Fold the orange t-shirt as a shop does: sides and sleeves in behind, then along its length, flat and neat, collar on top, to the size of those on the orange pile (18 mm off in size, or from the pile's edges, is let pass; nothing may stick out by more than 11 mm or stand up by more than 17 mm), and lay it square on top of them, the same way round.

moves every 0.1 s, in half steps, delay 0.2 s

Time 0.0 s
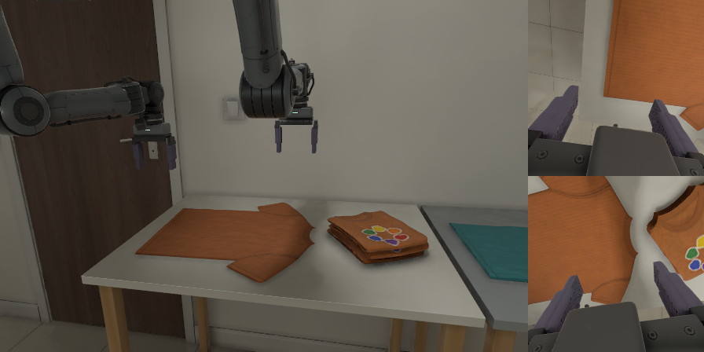C515 R524552506500600500598500479094e502505418 L419561503500600500598500479094e379511422

hold
B504500500
B514500500
B528500500
B541500500
B550500500
B556500500
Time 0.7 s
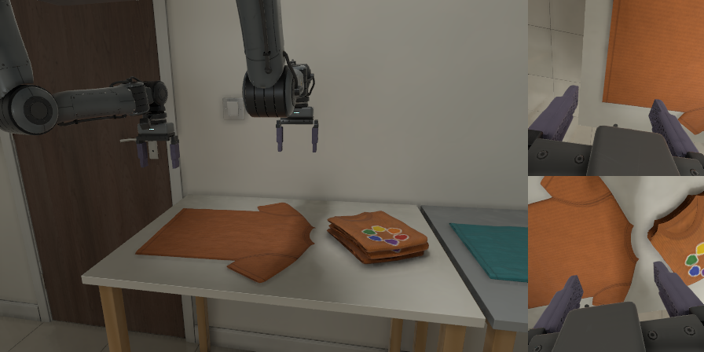C515 R526552514500600500598500479094e503505424 L421562511500600500598500479094e380511428

B560500499
B560500499
B556500500
B548500500
B538500500
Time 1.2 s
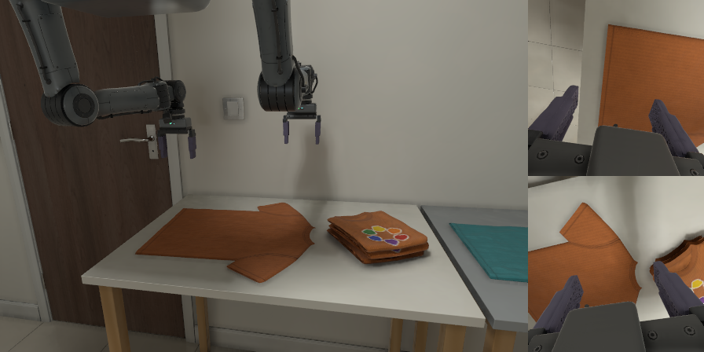C515 R533552548500600500598500479094e511505461 L428561546500600500598500479094e388511465

B526500500
B512500500
hold
hold
hold
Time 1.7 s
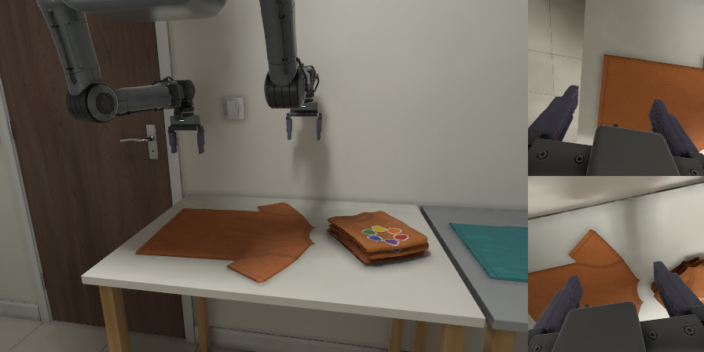C515 R536552560500600500598500479094e514505473 L431561558500600500598500479094e390511477

hold
hold
hold
R500502500 L500502500
R500512500e500512500 L500512500e500512500
R500528500e500528500 L500528500e500528500
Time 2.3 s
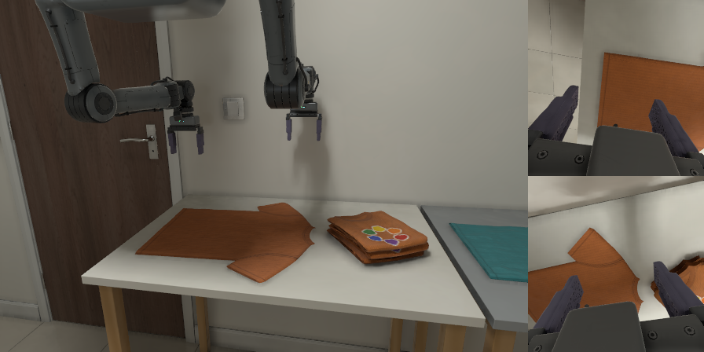C515 R536552560500600500598500479094e514505472 L431561557500600500598500479094e390511477

R499542498e500540500 L499542498e500540500
R500550500e500542500 L500550500e500542500
R500550500e500542500 L500548500e500542500
R500542500e500540500 L500542500e500540500
R500538500e500540500 L500538500e500540500
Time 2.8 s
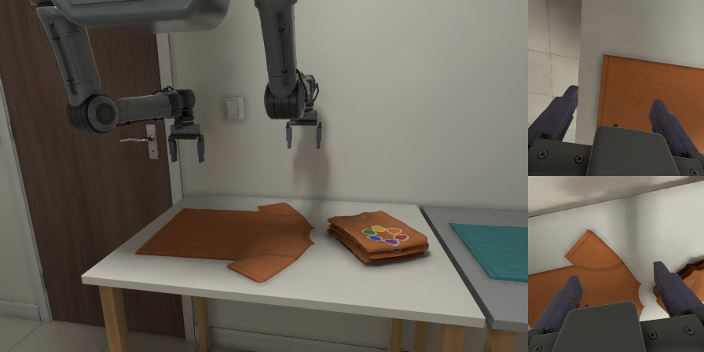C515 R536561560500600500598500479094e514512472 L431571557500600500598500479094e390519476

R500536500e500540500 L500536500e500540500
R500530500e500540500 L500530500e500540500
R500514500e501526502 Le501526502
L501502502
L501500502
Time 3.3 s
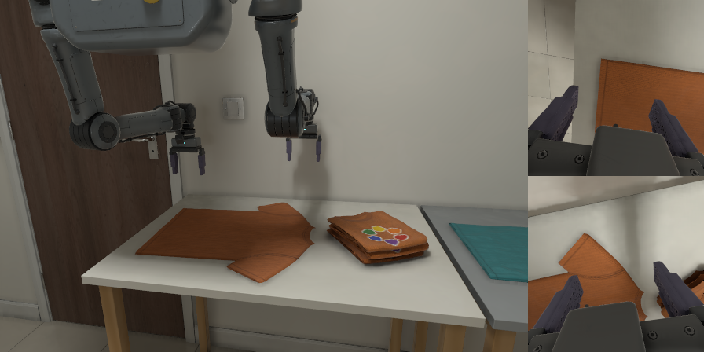C515 R536572560500600500598500479094e514525472 L431582557500600500598500479094e390531476

R500502500
hold
hold
R497506499500494500500 L500504500500506500500
R493512498500486500494 L500510500500514500494
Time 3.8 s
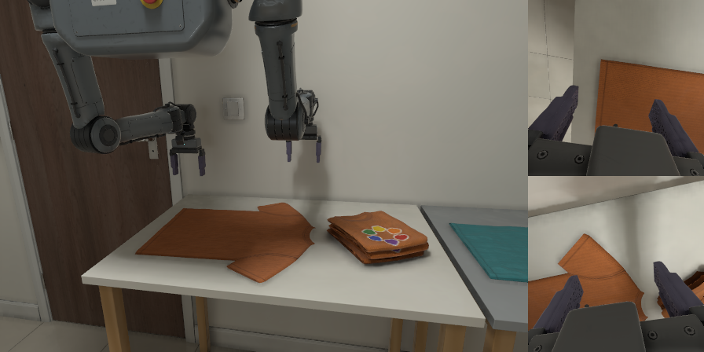C515 R536572560500600500598500479094e514525472 L431581557500600500598500479094e390531477

R491518497500480500500 L499514498500518500500
R488520496500478500490 L497514499500520500490
R488522496500476500500 L497516499500524500500
R486522496500474500486 L497518499500526500486
R487524498500470500500 L497520499500526500500
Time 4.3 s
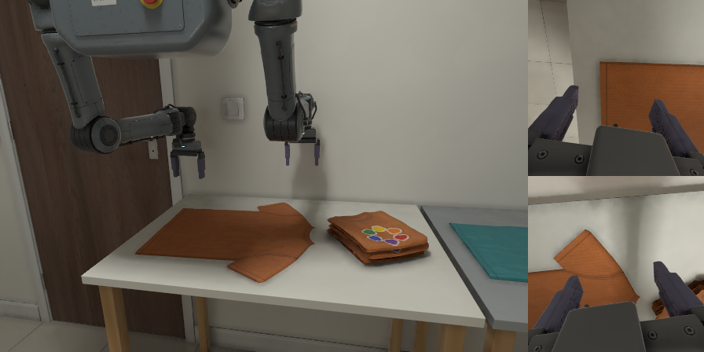C515 R534576559500600500600500495092e513526471 L431584557500600500593500464086e391531476

R487526498500468500495 L498520501500528500495
R485526499500468500500 L499520498500530500500
R485528499500468500494 L499520498500532500495
R485530499500466500500 L497522499500532500500
R485530499500464500495 L496524499500534500495
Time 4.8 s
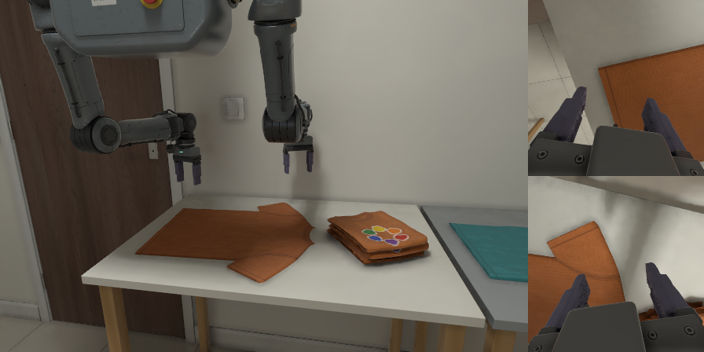C515 R530582558500600500598500521075e512526470 L430589557500600500582500442075e391531476

R484530501501464502500 L497524499500534500500
R484532503501464502495 L497524499500534500494
R485530505500464500500 L498522501500534500500
R487530504500464500494 L498522501500534500495
R487530506500464500500 L500522500501534497500
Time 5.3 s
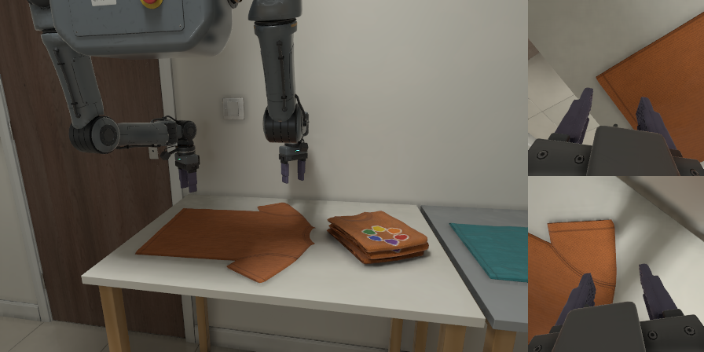C515 R525592559500600500583500556059e513525471 L429597557500600500556500417059e389531477

R487530506500464500495 L499524498500534500495
R485530507502464499500 L497524499500534500500
R486528509502466499496 L496522499500534500495
R488528508500468500500 L497520499500532500500
R489526510500468500496 L499520498500530500496
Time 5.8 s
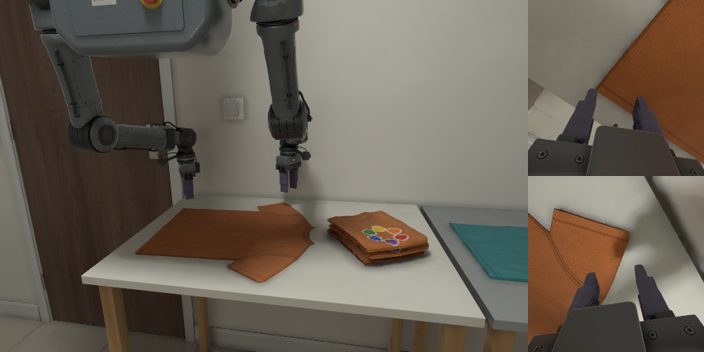C515 R522599560500600500561500579048e516524473 L429602557500600500529500404049e387531479

R489524510501470502500 L497520499500528500500
R489524510501472502496 L497518499500526500497
R491522509500474500500 L499516498500524500500
R492518509500476500500 L500514500499522498500
R492518509500478500500 L498514501500520500500
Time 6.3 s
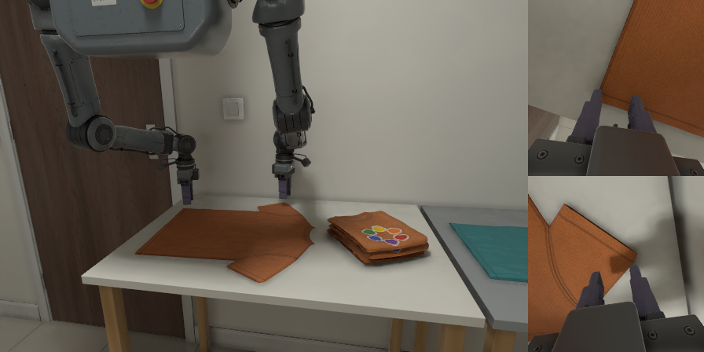C515 R518607563500600500533500595036e519520481 L428608556500600500498500400037e384530483

R494516508500482500500 L498512501500518500500
R496510506500488500500 L499508498
R498502501500496500497 L500502500500504500497
R499500498
L500500500
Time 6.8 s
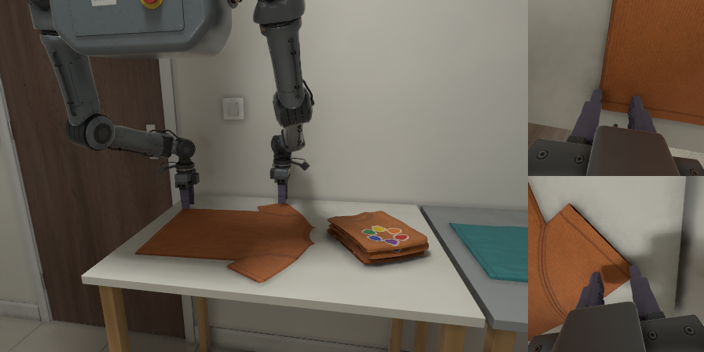C515 R517611565500600500517500599036e519517486 L428611556500600500483500401037e383529486

hold
hold
hold
R500504500 L500504500
R500510500 L500510500
R500512500 L500514500
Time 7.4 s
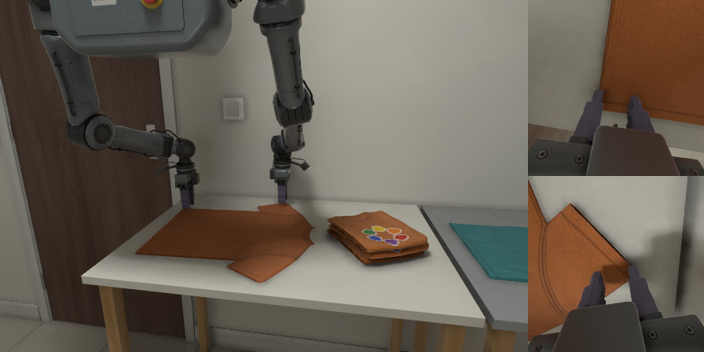C515 R517611565500600500517500599033e519517486 L428611556500600500483500401034e383529486

R500514500 L498514501
R501516502 L500514500
R500516500 L500516500
R498512501 L500514500
R500510500 L500510500
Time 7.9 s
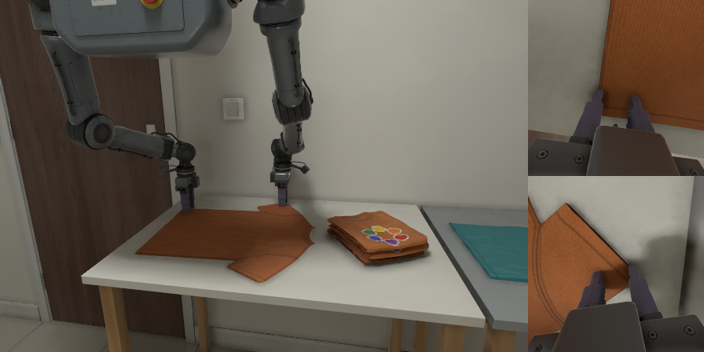C515 R517615565500600500517500599033e519515488 L428615556500600500483500401034e382529488

R499510498
L499508498
hold
hold
hold
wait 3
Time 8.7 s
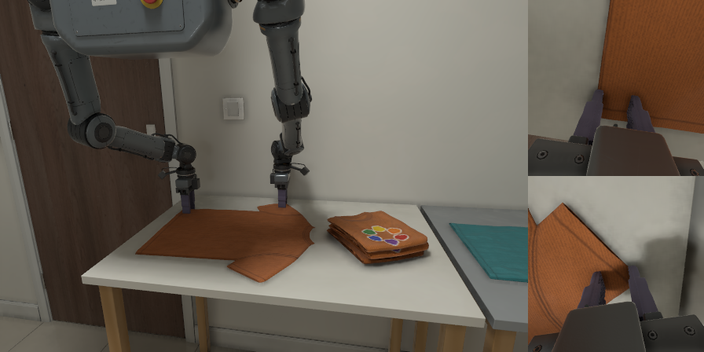C515 R517616565500600500517500599033e518514489 L428616556500600499483499401034e383529488

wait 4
R501506496 L499506498
R500504494500500500497 L499504498502500499496
L499504496
R499504492500500500492 L498504494500498500490
R499504490 L497504492
R499506490500500500490 L497504492500500500492
R499504492500500500495 L497504492
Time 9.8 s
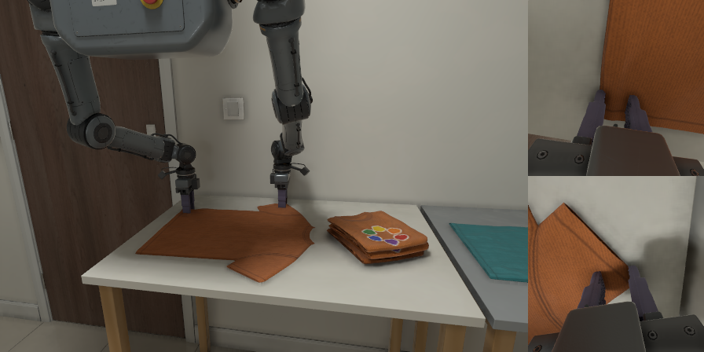C515 R517616565500600500517500599027e519515488 L428616556500600500483500401024e382529488

R499504490498500501493 L497504492500500500495
R498506488 L497504491
R497504491499500498495 L497504492500500500496
R498504488 L499504490
R499506490498500501497 L499504490500500500496
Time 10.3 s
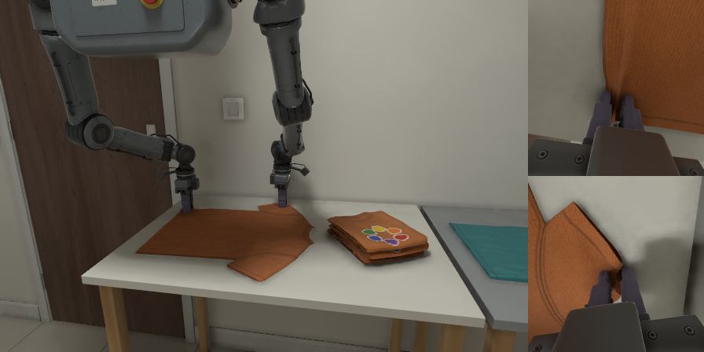C515 R516616563500600500517500599012e519517486 L428616554500600500483500401012e382529486

R499506490 L499504490
R499504490500500500495 L497504492500500500495
R498506488 L497504491
hold
hold
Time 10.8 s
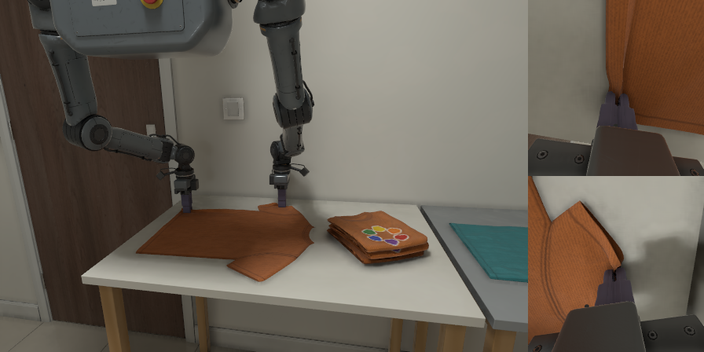C515 R516616562500600501517499599003e519518484 L428616553500600500483500401004e381530485

hold
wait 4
R500490494 L498498494
R501474491 L498492494
R502468493 L501490496
R500468494 L502490499
